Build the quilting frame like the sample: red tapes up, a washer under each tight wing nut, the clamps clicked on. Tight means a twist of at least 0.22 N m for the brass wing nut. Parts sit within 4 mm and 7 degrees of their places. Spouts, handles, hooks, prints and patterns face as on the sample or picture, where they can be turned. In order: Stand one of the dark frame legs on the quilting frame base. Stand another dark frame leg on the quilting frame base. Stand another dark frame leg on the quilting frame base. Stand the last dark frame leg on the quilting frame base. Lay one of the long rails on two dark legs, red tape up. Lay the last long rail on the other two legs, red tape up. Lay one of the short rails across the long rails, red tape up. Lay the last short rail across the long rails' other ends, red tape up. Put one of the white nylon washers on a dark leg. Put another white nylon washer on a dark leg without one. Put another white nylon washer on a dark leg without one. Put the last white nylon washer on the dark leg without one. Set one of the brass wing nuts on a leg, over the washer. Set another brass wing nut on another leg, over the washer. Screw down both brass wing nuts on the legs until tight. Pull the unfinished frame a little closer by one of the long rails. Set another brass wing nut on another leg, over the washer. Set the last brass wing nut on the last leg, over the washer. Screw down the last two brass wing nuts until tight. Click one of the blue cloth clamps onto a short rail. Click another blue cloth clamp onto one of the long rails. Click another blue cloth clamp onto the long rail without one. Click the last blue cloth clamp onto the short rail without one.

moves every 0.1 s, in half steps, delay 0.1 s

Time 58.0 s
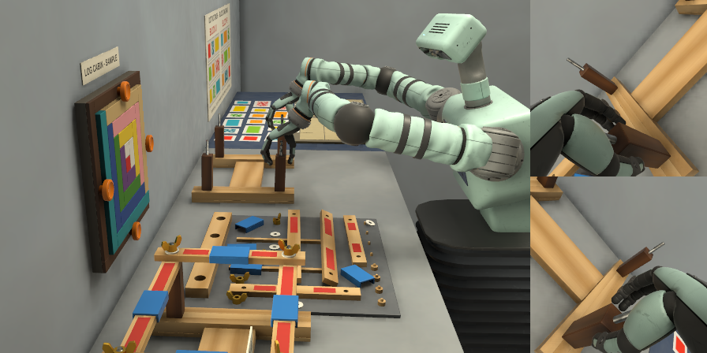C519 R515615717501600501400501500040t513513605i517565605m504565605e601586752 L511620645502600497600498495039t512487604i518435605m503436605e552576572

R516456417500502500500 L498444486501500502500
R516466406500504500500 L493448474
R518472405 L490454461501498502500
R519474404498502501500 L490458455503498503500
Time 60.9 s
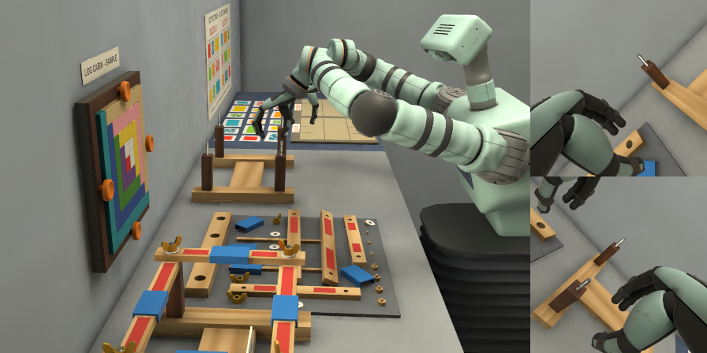C519 R528597649500600500400500507040t513513605i517565605m504565605e579571711 L507597613499600500600501496039t512487604i518435605m503436605e559567539

B483556500
R501498502 B482557499
B483555499
B485550500
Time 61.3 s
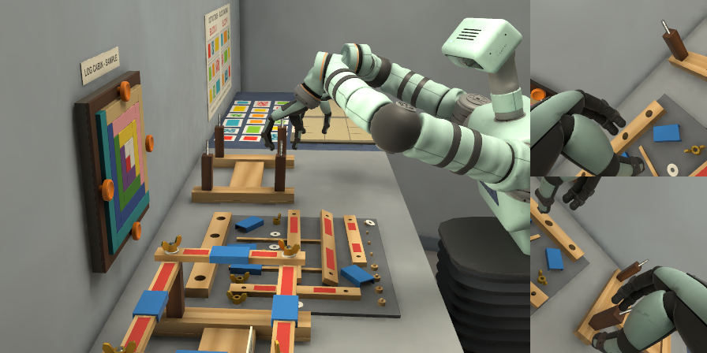C519 R534597623500600500400500507040t513513605i517565605m504565605e586571686 L514597587499600500600501496039t512487604i518435605m503436605e565567514

L501498502 B487542500
B490532500
B494521500
hold
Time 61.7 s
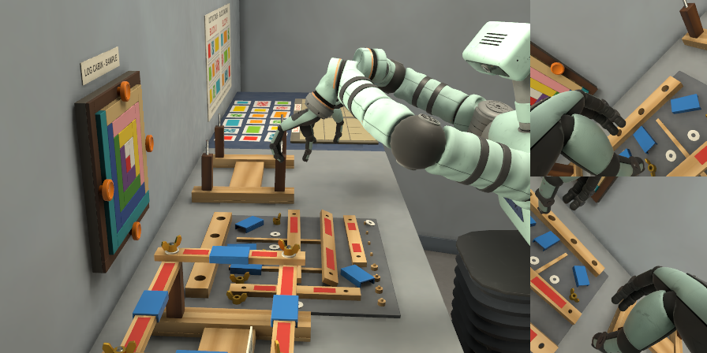C519 R538597604500600501400500507040t513513605i517565605m504565605e589571671 L518597569499600501600501496039t512487604i518435605m503436605e568567499

hold
hold
hold
hold
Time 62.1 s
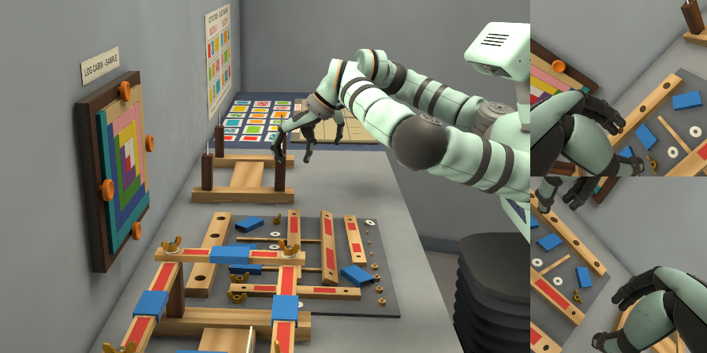C519 R538598606500600500400500507040t513513605i517565605m504565605e589571671 L517597570499600500600501496039t512487604i518435605m503436605e568567499

hold
hold
hold
hold
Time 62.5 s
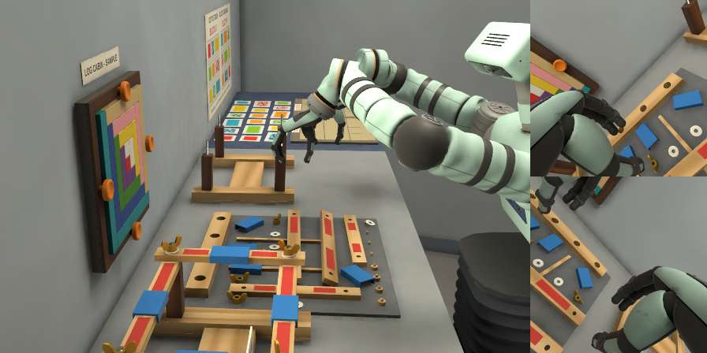C519 R538597605500600500400500507040t513513605i517565605m504565605e589571670 L518597569499600500600501496039t512487604i518435605m503436605e568567499

L503520500t501499500
L504546499
L503566497
L502578499t500499500
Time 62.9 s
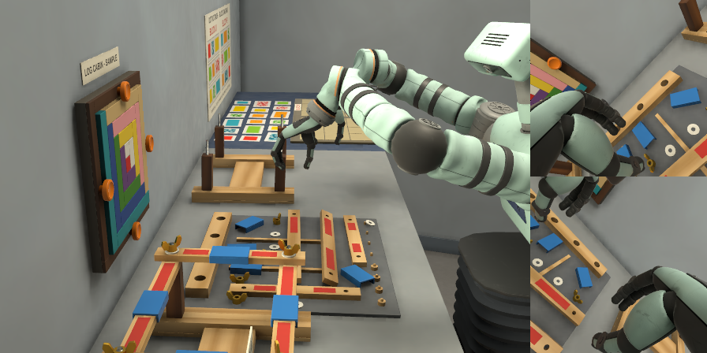C519 R538597605500600500400500507040t513513605i517565605m504565605e589571671 L518604569499600500600501496038t513487604i518435605m503436605e567572497

L503584500
L503582500
L504576499499500498500
L504566499
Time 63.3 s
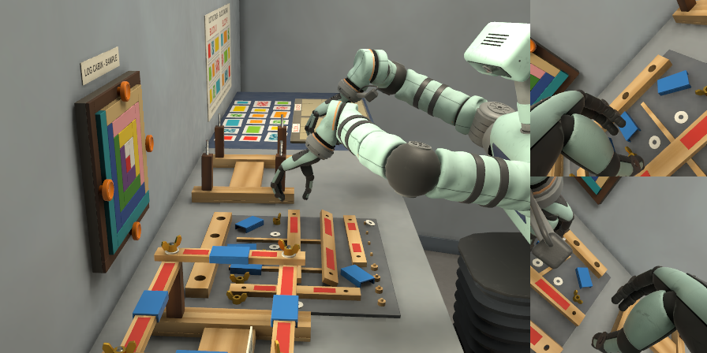C519 R538597605500600500400500507040t513513605i517565605m504565605e589571671 L518623569499600500600501496038t513486604i518435605m503436605e565582496

L503552500
L502538499
L502520499
hold
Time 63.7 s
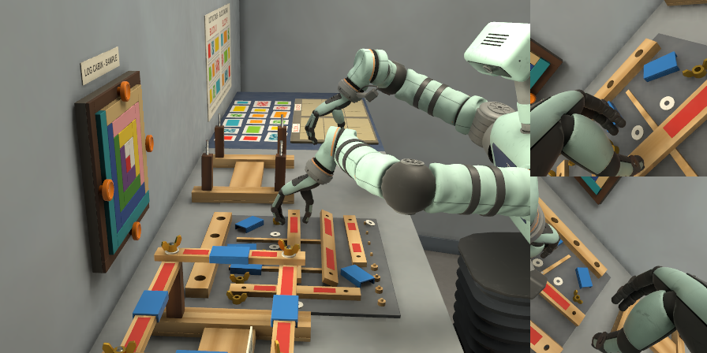C519 R538597605500600500400500507040t513513605i517565605m504565605e589571671 L518634569500600500600500496038t513486604i518435605m503436605e564587496

hold
hold
L503522497
L505546496
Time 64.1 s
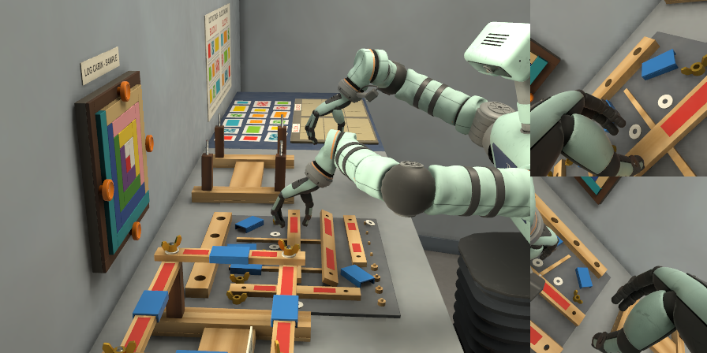C519 R538597605500600500400500507040t513513605i517565605m504565605e589571671 L518637569500600500600500496038t513486604i518435605m503436605e564588496

L503546497
L504536499
L504518499501500502500
L503504500
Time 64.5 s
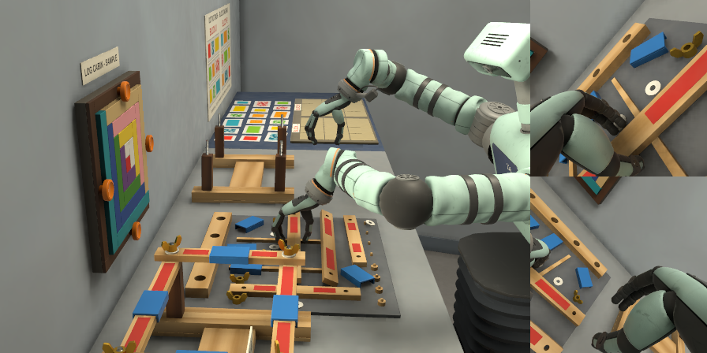C519 R538597605500600500400500507040t513513605i517565605m504565605e589571671 L518645569500600500600500496038t513486604i518435605m503436605e564593496

hold
L502496499
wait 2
Rt500501500m500499500 Lt500495500i500505500m500505500
Li500510500m500509500
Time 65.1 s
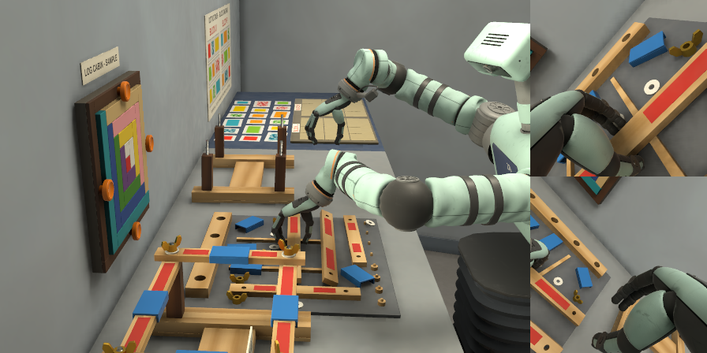C519 R538597605500600500400500507040t513513605i517565605m504565605e589571671 L518645569499600500600501496037t513485604i518436605m503436605e564594496

Li500505500m500504500
Lt500496500i500505500m500504500
Lt500498500i500501500m501500500
Lt500491499i500506499m500502500
Lt501485496i500510497m500504498
Lt501483496i500511497m500505499
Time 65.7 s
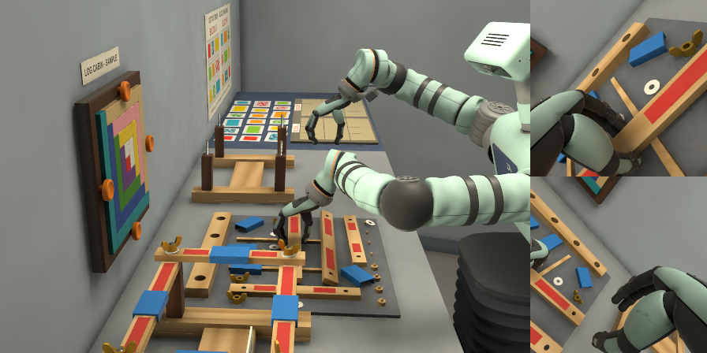C519 R538597605500600500400500507038t513514605i517565605m504565605e589571671 L518645569499600500600501496026t513481605i518442605m503442605e564594496

L503486500t501483495i499512496m500507498
L503466500i499512497
L503442497
L502422496
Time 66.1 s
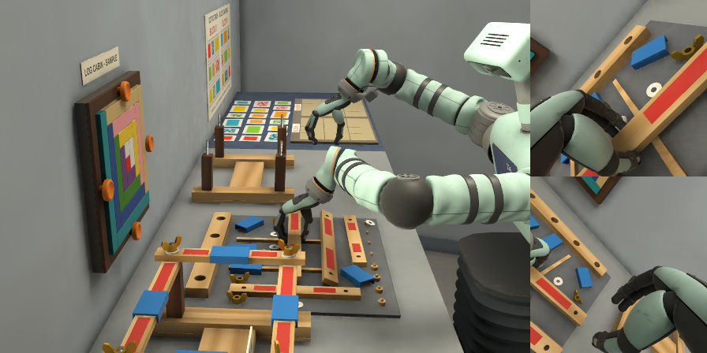C519 R538597605500600500400500507038t513514605i517565605m504565605e589571671 L518641569499600500600501496025t513480604i517443605m503442605e564590495

L501408492
L499402487
L498402483
L497402479
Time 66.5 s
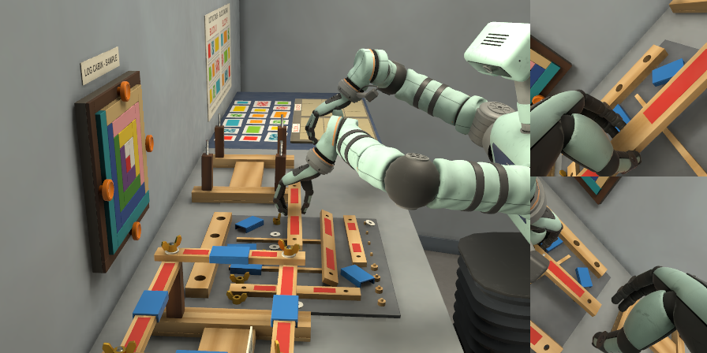C519 R538597605500600500400500507038t513514605i517565605m504565605e589571671 L518621567499600500600501496025t513480604i517443605m503443605e566579494

R502502485500500503500 L497410476499502498500
R501514459501500507500 L498418473
R503526434502500511500 L499432474
R503534415500500516500 L499446477
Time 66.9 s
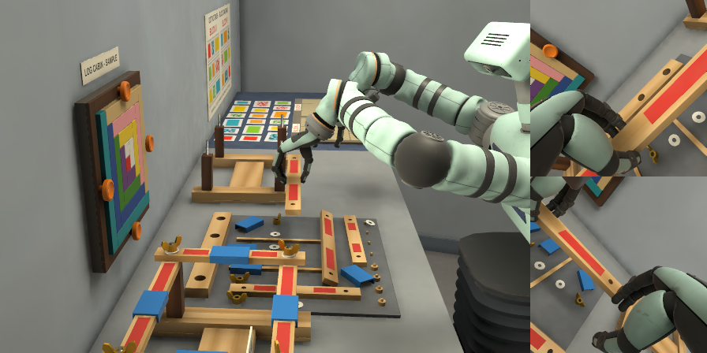C519 R538600599496600501400496507038t513514605i517565605m504565605e585571665 L517602561500600500600500495025t513480604i517443605m503443605e569570491

R501540406499498517500 L500464484
R501544406500498518500
R502554414502500517500e461534422 L503494500
R502566424500500518500
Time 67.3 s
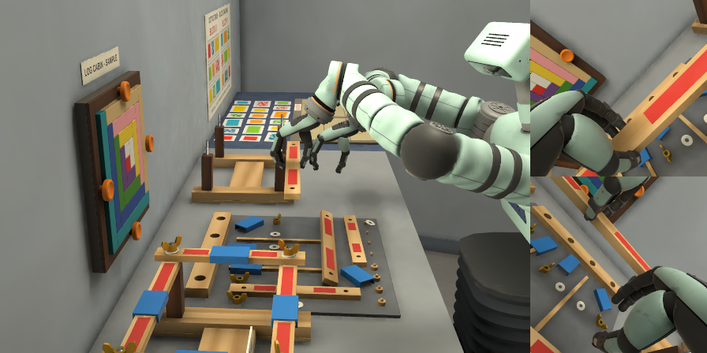C519 R537610579483599502402483507038t513514605i517565605m504565605e577575648 L516597559500600500600500495025t513480604i517443605m503443605e570568491

R505574442499498517500
R505580464500498516500
R504572483501500513500
R505558496
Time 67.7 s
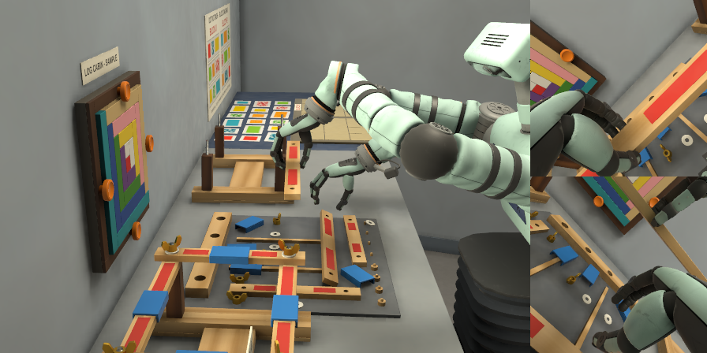C519 R537627567471596502404471506038t513514605i517565605m504565605e572586639 L516596559500600500600500495025t513480604i517443605m503443605e570568491

R504536499
R503514500498500501500
hold
hold
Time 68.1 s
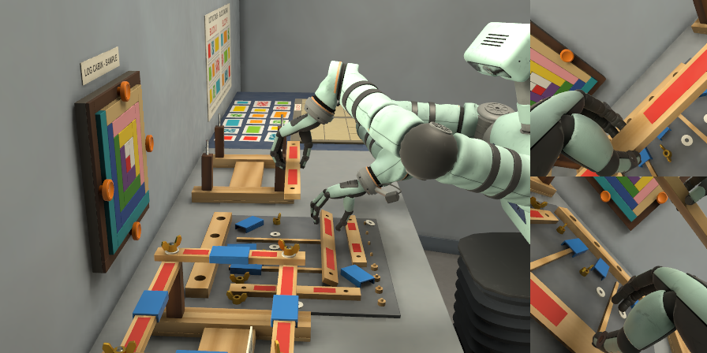C519 R537634567470595502405469506038t513514605i517565605m504565605e572590639 L516596559500600500600500495025t513480604i517443605m503443605e570568491

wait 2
R503498503
R502498506 L503496503
R503496503
hold
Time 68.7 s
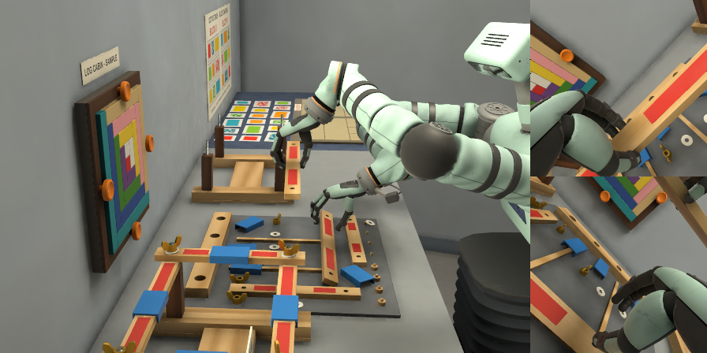C519 R537635567470595502405470506038t513514605i517565605m504565605e572590639 L516596559500600500600500495025t513480604i517443605m503443605e570568491

hold
hold
R503520500
R504542502500500497500
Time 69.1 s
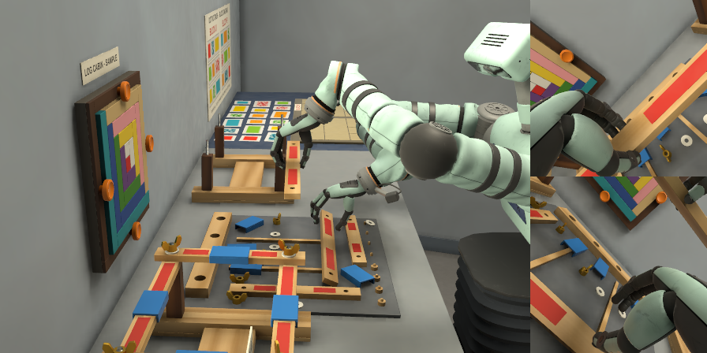C519 R537636567470595502405470506038t513514605i517565605m504565605e572591639 L516596559500600500600500495025t513480604i517443605m503443605e570568491

R504542502
R503532500
R497522500 L503496500
R496512501
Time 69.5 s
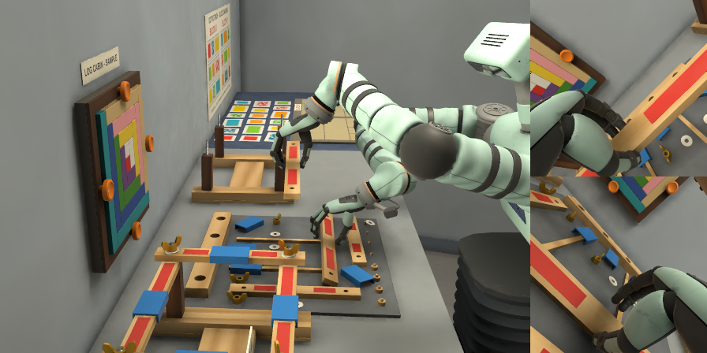C519 R537645567471596502405471506039t513513605i517565605m504565605e572596639 L516596559500600500600500495025t513480604i517443605m503443605e570568491

R497504503
Rt499501500
hold
hold
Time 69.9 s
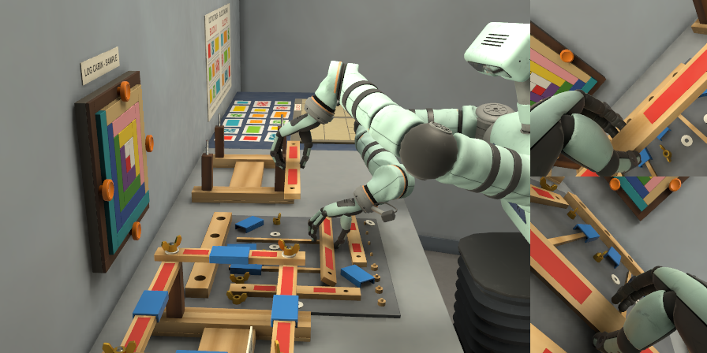C519 R536646567471596502405471506039t513513605i517565605m504565605e572597639 L516596559500600500600500495025t513480604i517443605m503443605e570568491

Ri500495500m500495500
R503496500i500490500
Ri500496500m500495500
Ri500495500m500495500
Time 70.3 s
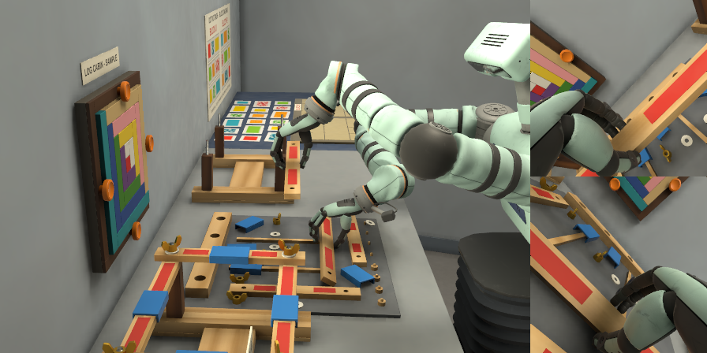C519 R536646567471596502405471506033t512514605i517558605m504560605e572597639 L516597559500600500600500495025t513480604i517443605m503443605e570568491

Rt500503500i501500500m500499500
Rt501509499i500496499m500498499
Rt501515497i500493498m500498498
Rt502518496i499491497m500496498
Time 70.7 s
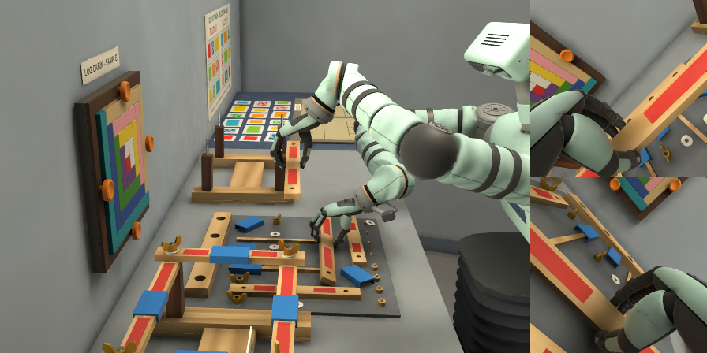C519 R536646567471596502405471506027t513518604i518557605m504557605e572597639 L516596559500600500600500495025t513480604i517443605m503443605e570568491

Rt501515496i500491497
Rt501516496i500488497m500494499
R503484500 L493496495
R503464500499500498500i499488497 L477496486
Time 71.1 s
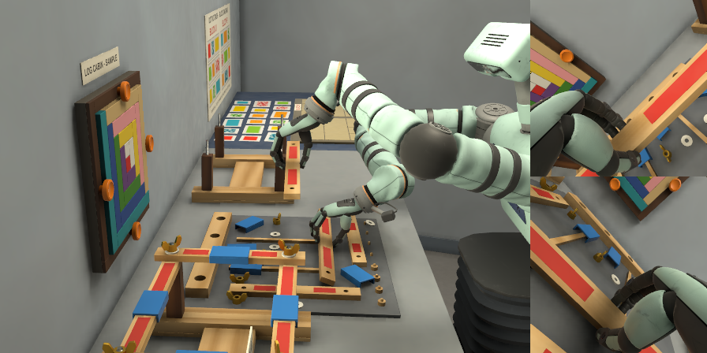C519 R536645567471596502405471506025t513519604i518556605m504557605e572597639 L515596559500600500600500495025t513480604i517443605m503443605e570569491

R502440499500500494500 L460498479
R499420496501498489500 L447498472503500500500
R496406490500498484500 L437496467
R496400483498498483500 L434498464
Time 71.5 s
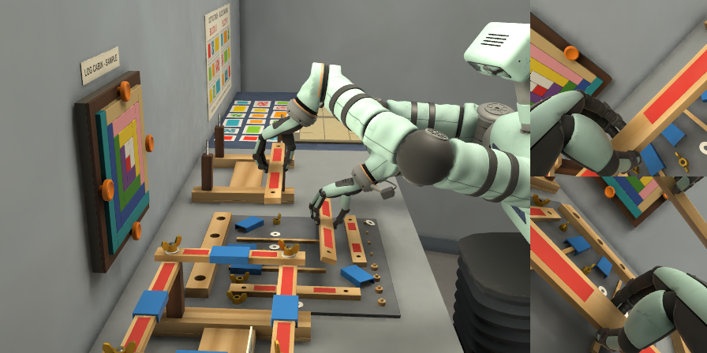C519 R536629566479598502402479506025t512519604i517556605m503557605e572586639 L503597552501600501600499495025t513480604i517443605m503443605e568572492

R495400476498498483500 L436498466500498503500
R492402470498498483500 L436496466
R491408465500498484500 L440496470
R491420463499498487500 L448496474
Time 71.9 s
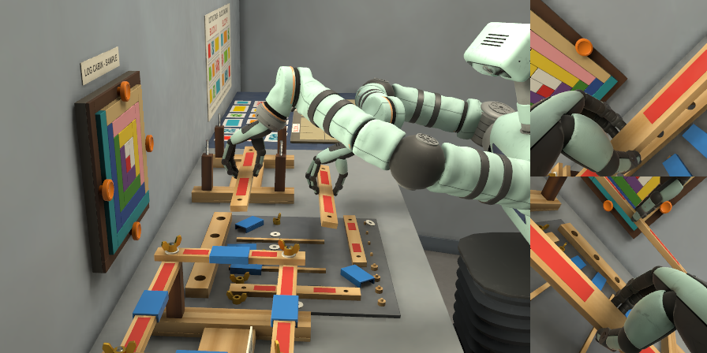C519 R534608559492600501400492504025t512519604i517556605m503557605e574574632 L488597545501600501600499496025t513480604i517443605m503443605e566575497

R492434467498498489500 L456496477
R493448474499498490500 L467496484
R497464484 L481496490498498501500
R502484493
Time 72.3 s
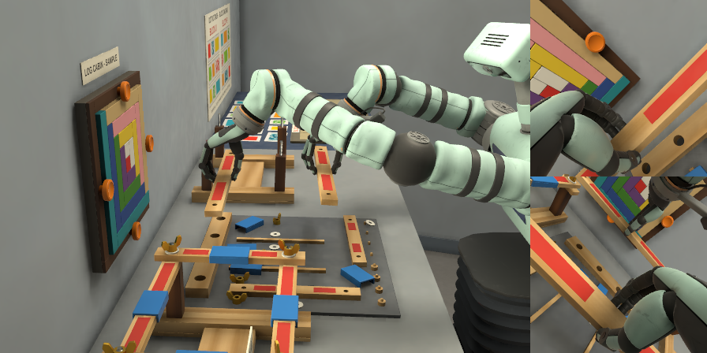C519 R532597553500600500400500503025t512519604i517556605m503557605e576568623 L480597540501600501600499496025t513480604i517443605m503443605e565575504

R503494500498500501500
hold
L504496502501500502500
hold
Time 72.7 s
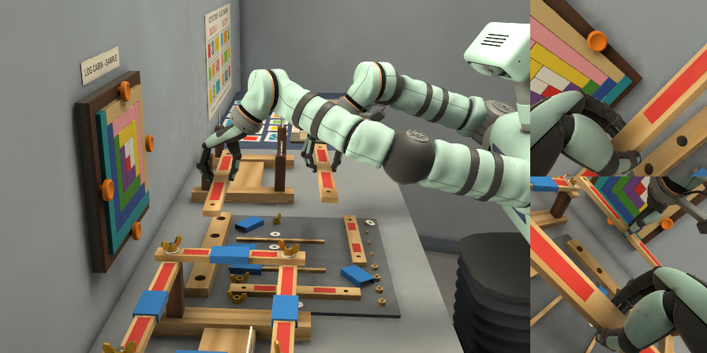C519 R532597553500600500400500503025t512519604i517556605m503557605e576568623 L480597540500600501600500496025t513480604i517443605m503443605e565575504

R504496502
hold
hold
L507496502
hold
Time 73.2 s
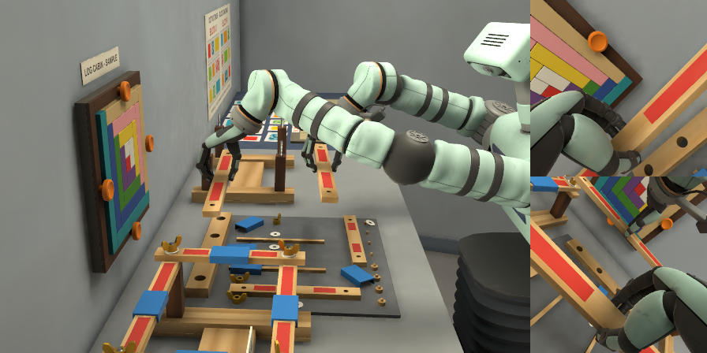C519 R532597553500600500400500503025t512519604i517556605m503557605e576568623 L480597541500600501600500496025t513480604i517443605m503443605e565575504

hold
hold
B501496500
B502490500
R504496507 B503483500
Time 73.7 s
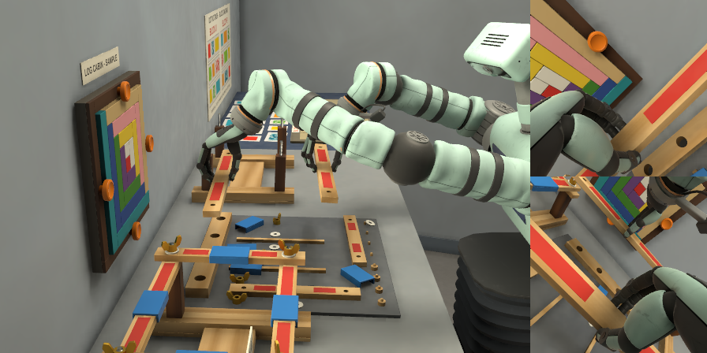C519 R532597553500600500400500503025t512519604i517556605m503557605e575568625 L480597541500600501600500496025t513480604i517443605m503443605e565575506

B504476500
B506469500
B507463500
B508457500
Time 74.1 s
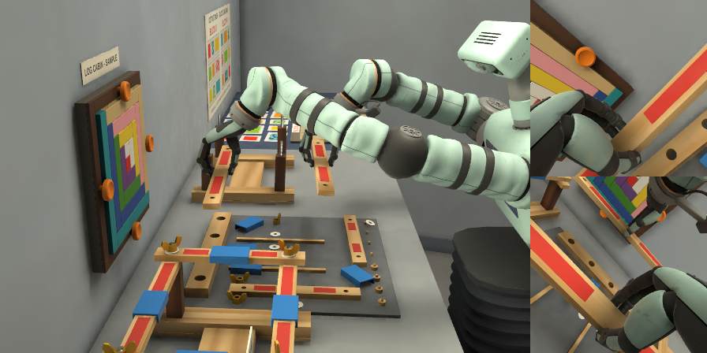C519 R531597566500600500400500503025t512519604i517556605m503557605e574568639 L479597554500600501600500496025t513480604i517443605m503443605e564575519

B510451500
L505494503 B511446500
B511442500
B511439500
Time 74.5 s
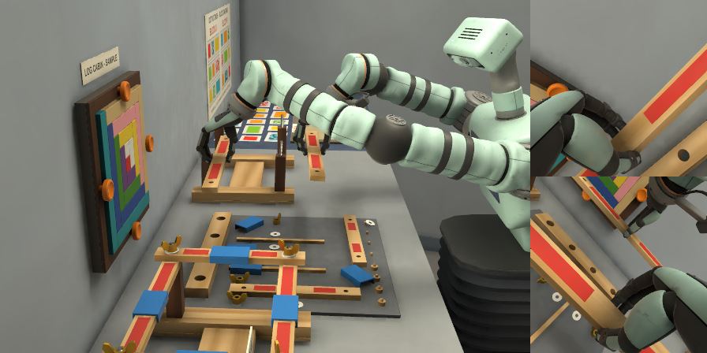C519 R528597589500600500400500503025t512519604i517556605m503557605e571568663 L476597576500600501600500496025t513480604i517443605m503443605e561575543

B512436500
B513434500
B513433500
B513432500
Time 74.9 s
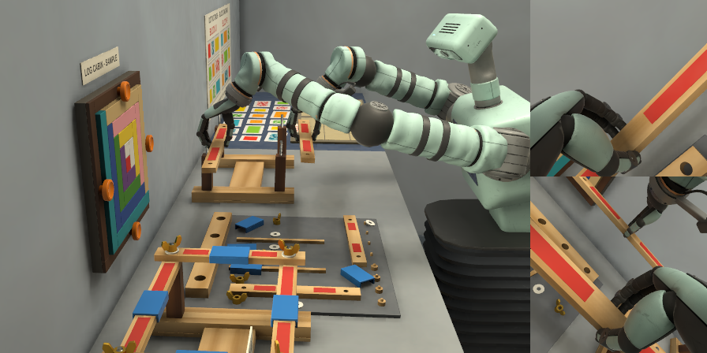C519 R525597618500600500400500503025t512519604i517556605m503557605e568568692 L473597606500600501600500496025t513480604i517443605m503443605e557575573

B514431500
B513432500
Lt502483496 B513434500
B512436500
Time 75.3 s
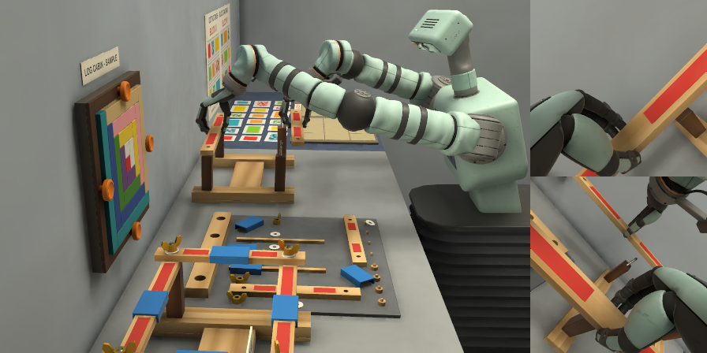C519 R521597649500600500400500503025t512519604i517556605m503557605e564568723 L469597637500600501600500496025t513480604i517443605m503443605e554575603

B512439500
B511443500
B510447500
B509452500
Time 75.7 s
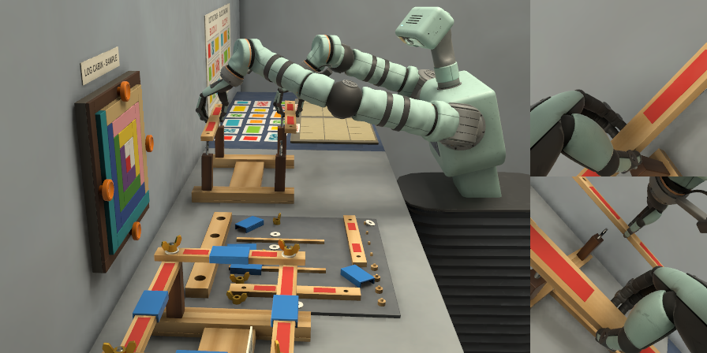C519 R518597676500600500400500503025t512519604i517556605m503557605e561568749 L465597664500600501600500497025t513480604i517443605m503443605e551575630

B508458500
B507463500
B506470500
B505477500
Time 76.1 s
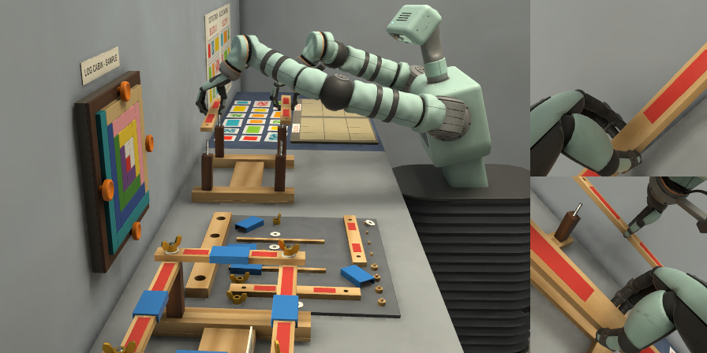C519 R516597695500600500400500503025t512519604i517556605m503557605e559568766 L463597683500600501600500497025t513480604i517443605m503443605e549575646

B503483500
B502490500
Rt500515497m500494498
hold
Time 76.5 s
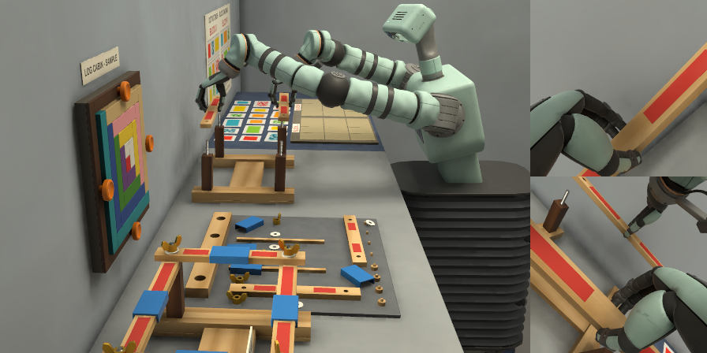C519 R515597702500600500400500503025t512519604i517556605m503557605e558568771 L463597689500600501600500496025t513480604i517443605m503443605e548575652

hold
hold
hold
L505500490498500501500
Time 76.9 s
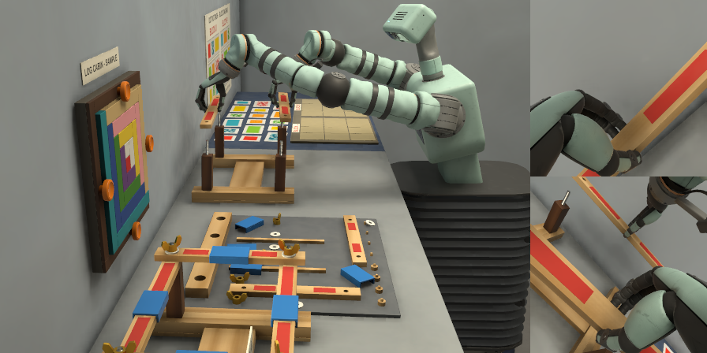C519 R515597701500600500400500503025t511518604i517555605m503556605e558568771 L463597688500600501600500496025t513480604i517443605m503443605e548575652

Rt502517496 L506506476
L507514481
L505520493
L504514502
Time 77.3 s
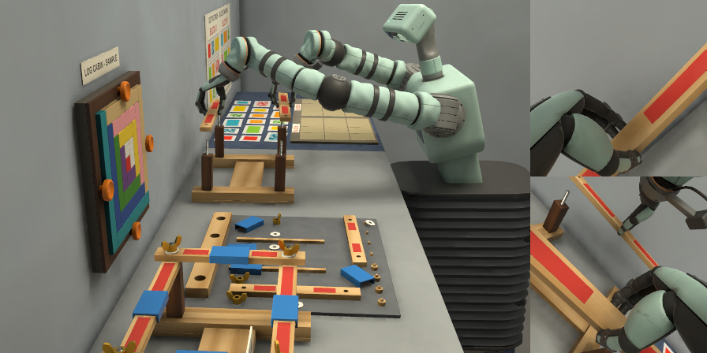C519 R515597701500600500400500503025t511518604i517555605m503556605e558568771 L463600685499600501600501497025t513480604i517443605m503443605e548578647

hold
hold
hold
L507508499498502501500
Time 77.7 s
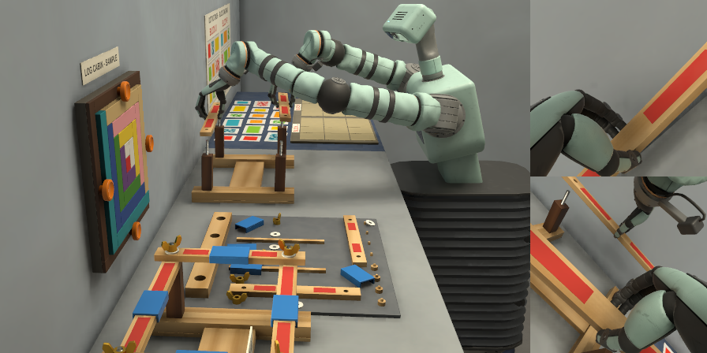C519 R515597701500600500400500503025t511518604i517555605m503556605e558568771 L463601685500600501600500496025t513480604i517443605m503443605e548578646

L509522498
L506518498500502500500
L506508500
L505506503
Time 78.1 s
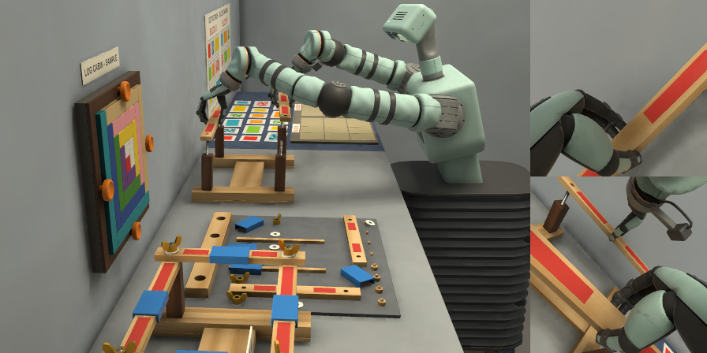C519 R515597701500600500400500503025t511518604i517555605m503556605e558568771 L463605684499600500600501495025t513480604i517443605m503443605e548581644

L504506502
L504504502
hold
hold
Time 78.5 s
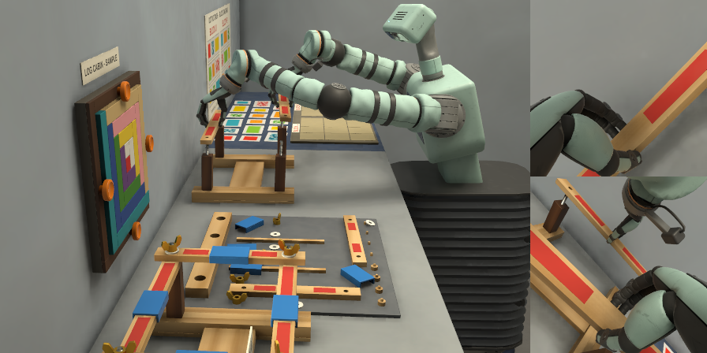C519 R515597701500600500400500503025t511518604i517555605m503556605e558568771 L463607684499600500600501495025t513480604i517443605m503443605e548582643

hold
L504506502
Rt503517496 L504518502
L503524500
